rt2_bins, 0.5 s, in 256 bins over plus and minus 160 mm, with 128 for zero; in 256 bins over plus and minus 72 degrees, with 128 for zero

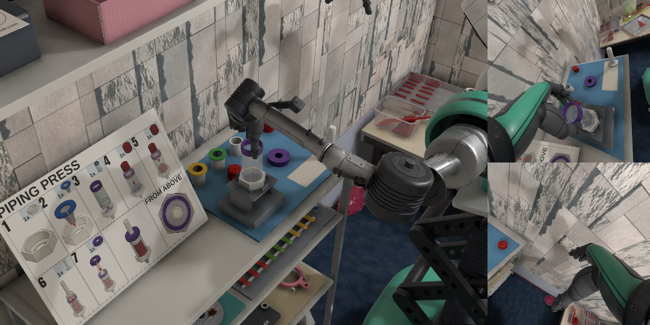R 515 -97 323, 0 0 -100, 100 0 0, 96, tips 15 -12 123, 21 106 124, 4 106 125, -13 107 122, -28 104 102. L 468 402 200, 0 -1 -100, -57 82 0, 49, tips 20 -15 124, 24 -78 125, 5 -79 125, -10 -43 56, -22 -42 51. Camera -135 1256 1051, 45 -61 -66, -81 -59 -1

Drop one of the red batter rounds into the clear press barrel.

0 128 128 128 128 128 128 0 128 128 128 128 128 128 128 128 128 128 128 128 128 128 128 154 76 145 128 128 137 66 125 136 128 128 120 128 129 121 128 128 129 134 128 130 134
